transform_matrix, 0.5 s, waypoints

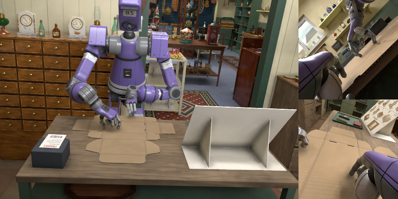R 476 -69 13, -26 8 -96, 31 95 0, 43, tips 16 7 120, 15 86 120, 6 43 74, -10 40 66. L 328 34 -2, 61 14 -78, -79 12 -60, 25, tips 16 -19 107, 16 -74 108, 6 -44 75, -10 -40 66. Base. Camera 1776 22 630, -94 7 -33, 5 100 7
right matrix: -0.916 0.307 -0.258 0.476 0.297 0.952 0.080 -0.069 0.270 -0.003 -0.963 0.013; gripper: 0.043; thumb: 0.016 0.007 0.120; index: 0.015 0.086 0.120; middle: 0.006 0.043 0.074; ring: -0.010 0.040 0.066
left matrix: -0.004 -0.791 0.611 0.328 -0.983 0.115 0.142 0.034 -0.183 -0.600 -0.778 -0.002; gripper: 0.025; thumb: 0.016 -0.019 0.107; index: 0.016 -0.074 0.108; middle: 0.006 -0.044 0.075; ring: -0.010 -0.040 0.066
base: 0.000 0.000 0.000

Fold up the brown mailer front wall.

right matrix: -0.913 0.313 -0.263 0.475 0.302 0.950 0.082 -0.069 0.275 -0.004 -0.961 0.004; gripper: 0.042; thumb: 0.012 0.009 0.119; index: 0.014 0.088 0.120
left matrix: 0.007 -0.750 0.662 0.358 -0.986 0.105 0.129 0.033 -0.167 -0.653 -0.738 0.030; thumb: 0.017 -0.019 0.107; index: 0.016 -0.075 0.108
